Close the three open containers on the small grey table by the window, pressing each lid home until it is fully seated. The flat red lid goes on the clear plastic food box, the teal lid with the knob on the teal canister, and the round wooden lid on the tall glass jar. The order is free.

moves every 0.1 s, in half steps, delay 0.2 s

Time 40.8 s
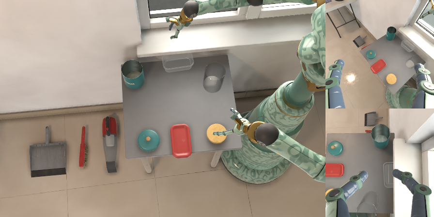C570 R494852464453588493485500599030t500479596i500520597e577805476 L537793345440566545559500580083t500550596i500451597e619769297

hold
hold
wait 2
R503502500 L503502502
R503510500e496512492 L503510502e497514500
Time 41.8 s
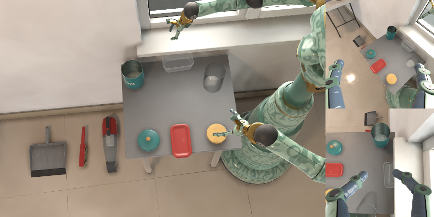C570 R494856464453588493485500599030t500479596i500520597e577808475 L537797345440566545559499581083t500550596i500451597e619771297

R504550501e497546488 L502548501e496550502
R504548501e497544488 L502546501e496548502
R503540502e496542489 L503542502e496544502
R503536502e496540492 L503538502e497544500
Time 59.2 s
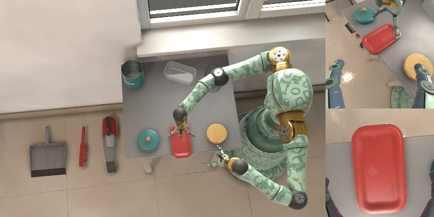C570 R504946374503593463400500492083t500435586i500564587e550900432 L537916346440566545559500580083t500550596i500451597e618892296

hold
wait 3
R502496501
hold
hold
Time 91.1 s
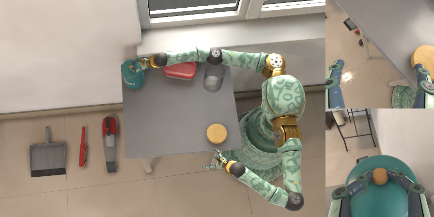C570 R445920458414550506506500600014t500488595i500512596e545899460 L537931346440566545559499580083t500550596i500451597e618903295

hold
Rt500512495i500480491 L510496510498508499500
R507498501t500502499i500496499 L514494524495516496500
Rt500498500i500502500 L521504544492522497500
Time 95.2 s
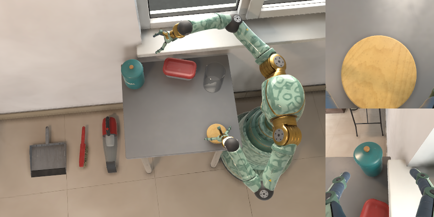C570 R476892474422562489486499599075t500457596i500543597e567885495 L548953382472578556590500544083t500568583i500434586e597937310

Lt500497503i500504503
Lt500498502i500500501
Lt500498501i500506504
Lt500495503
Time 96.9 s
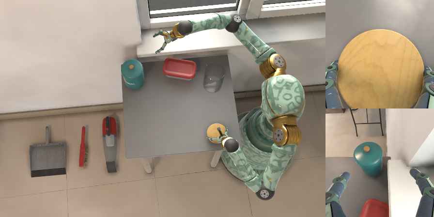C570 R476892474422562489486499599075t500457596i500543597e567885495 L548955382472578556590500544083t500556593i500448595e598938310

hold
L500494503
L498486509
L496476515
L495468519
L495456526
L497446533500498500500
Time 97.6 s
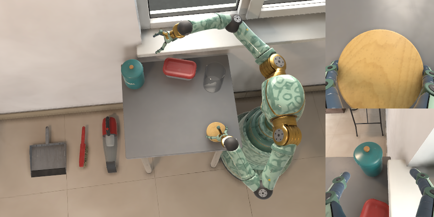C570 R476892474422562489486499599075t500457596i500543597e567885495 L548953384472578556590500544083t500556593i500448595e595939311

L500434543
L502426550
L503420555500498500500
L508418559
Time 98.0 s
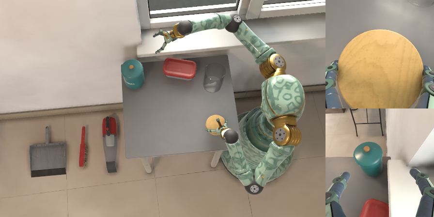C570 R476892474422562489486499599075t500457596i500543597e567885495 L547940392471578556589500545083t500556593i500448595e580937320

L509420563502498501500
L511424567502498501500
L513426571500498500500
L515432575500498500500e444428576
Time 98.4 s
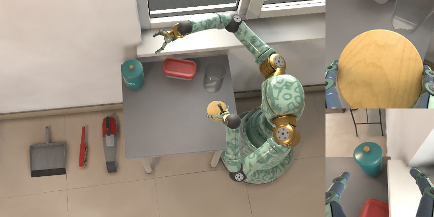C570 R476892474422562489486500599075t500457596i500543597e567885495 L547925404471578556589500546083t500556593i500448595e567931331

L513440581500496500500e456420570
R502496497 L512450585
L507466592500496500500
L502484595
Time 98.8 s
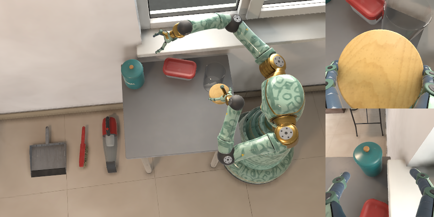C570 R476892474422562489486500599075t500457596i500543597e567885495 L550911420470578555588500548083t500556593i500448595e555916348

L493502591502496501500
L486514580
L482518562
L484516543
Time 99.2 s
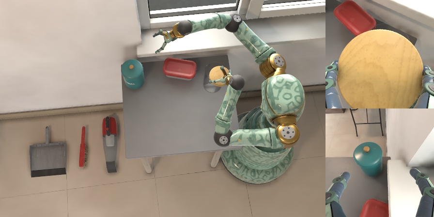C570 R475892474422562489486500599075t500457596i500543597e567885495 L549908440468578554586500550083t500556593i500448595e552909366

L491508521
hold
hold
hold
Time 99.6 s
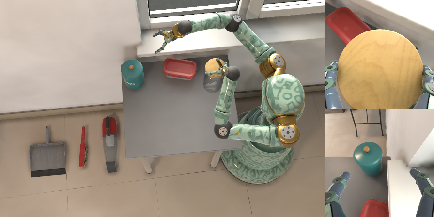C570 R475892474422562489486500599075t500457596i500543597e567885495 L546911450468578554586500551083t500556593i500448595e552909373

hold
L502500497t500486505i500519505
L502504497t500485506i500520506
L502508497501498498500i500521506
L504508495
L505508496i500523506
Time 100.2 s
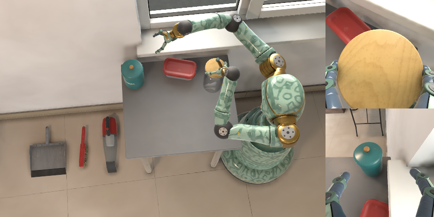C570 R475892474422562489486500599075t500457596i500543597e567885495 L546912450468578554586500551083t500555593i500447594e552910373

L504508498
L501508498
L501508498
L502508497
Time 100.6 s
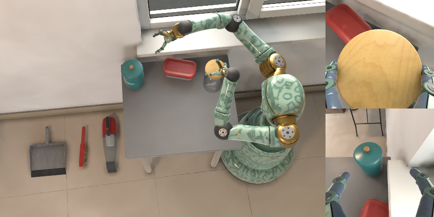C570 R475892474422562489486500599075t500457596i500543597e567885495 L546914450468578554586500551083t500554594i500447594e552912373

L504508498
L503506500
L501506498
L501508498
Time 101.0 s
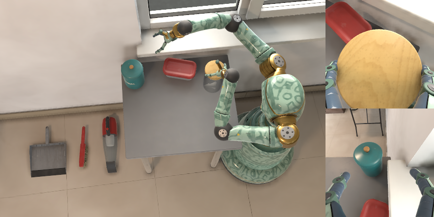C570 R475892474422562489486500599075t500457596i500543597e567885495 L546916450468578554586500551083t500555593i500447594e553913372

L501510498
L501512498
L501514498
L501498498500500500500
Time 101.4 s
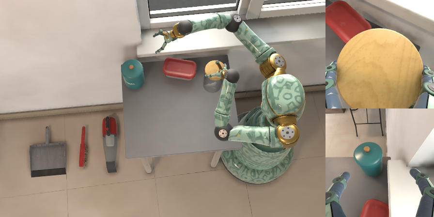C570 R476892474422562489486500599075t500457596i500543597e567885495 L546917450468577555586500551083t500555593i500448594e553914372

hold
Lt500486505i500524506
hold
hold
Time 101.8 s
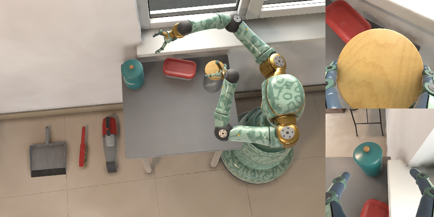C570 R475893474422562489486500599075t500457596i500543597e567885495 L546917450468577555586499551083t500555593i500448595e553914372

hold
Li500522506
Lt500494503i500511504
L501498498t500501500i500499500
Lt500502499i500498499
L502492497t500503497i500496497
L509472485t500510492i500488492
L517452468t500512490i500487491
L523434454t500508494i500490493
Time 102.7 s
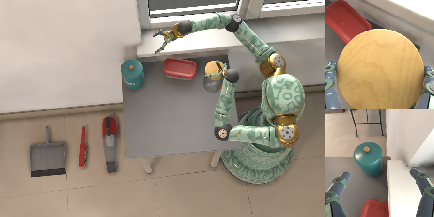C570 R475892474422562489486500599075t500457596i500543597e567885495 L546916450468577555586499551083t500559591i500444593e553913372

L524426446t500502498
L523424444e494446465
L520430447e496438456
L517442455e500442457
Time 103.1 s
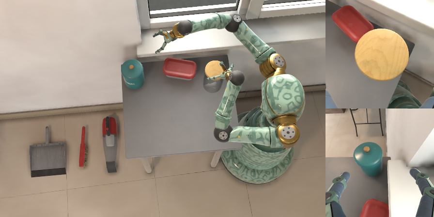C570 R475892474422562489486500599075t500457596i500543597e567885495 L550904441468577555586499551083t500568583i500434586e552907369

L513458467e503458467
L509476482e503474480
hold
L502498497
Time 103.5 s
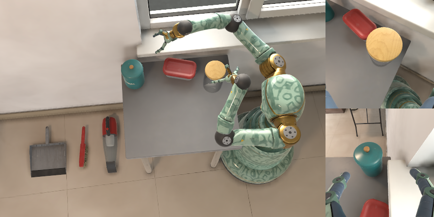C570 R475892474422562489486500599075t500457596i500543597e567885495 L553892432468577555586500551083t500568583i500433585e552895360

hold
hold
hold
hold
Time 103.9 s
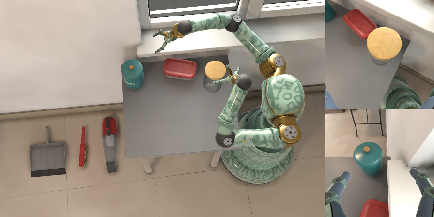C570 R475892474422562489486500599075t500457596i500543597e567885495 L553891431468577555586499551083t500568583i500433585e552894359

hold
hold
hold
hold
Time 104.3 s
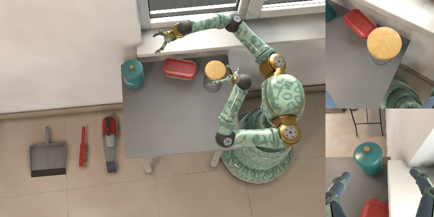C570 R475892474422562489486500599075t500457596i500543597e567885495 L553891431468577555586500551083t500568583i500433585e552894359

hold
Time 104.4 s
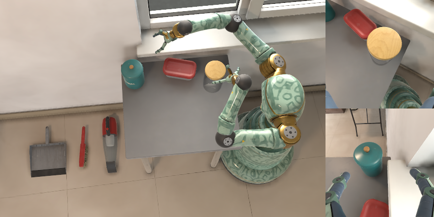C570 R475892474422562489486500599075t500457596i500543597e567885495 L553891431468577555586500551083t500568583i500433585e552894359

L501498498
done
